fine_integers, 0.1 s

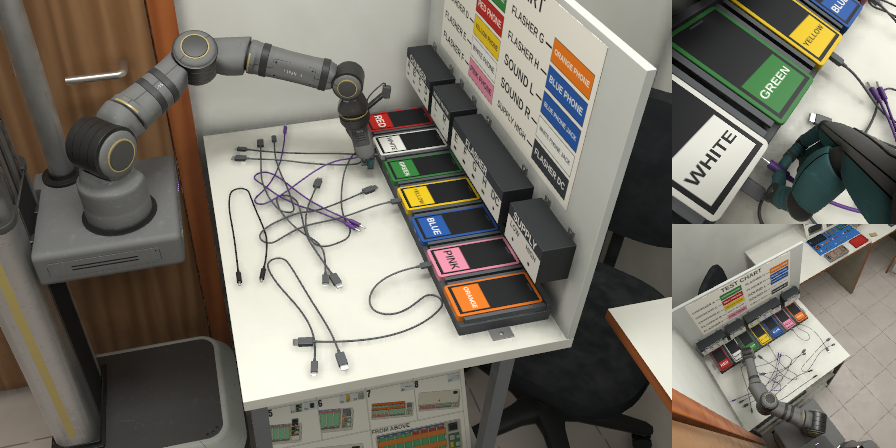R 607 97 826, 22 55 -80, -5 -82 -57, 0, tips 15 30 90, 16 45 91, 5 38 52. Base. Camera 255 -1186 1760, 16 74 -65, 97 -22 -1
60732,9697,82590,-25204,1491,-2601,0,1525,3029,9010,1575,4506,9147,545,3822,5233,0,0,0

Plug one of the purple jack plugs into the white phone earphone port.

61041,9544,82554,-25209,1502,-2582,0,1713,4431,8212,1889,3225,8256,547,3826,5226,1,0,0
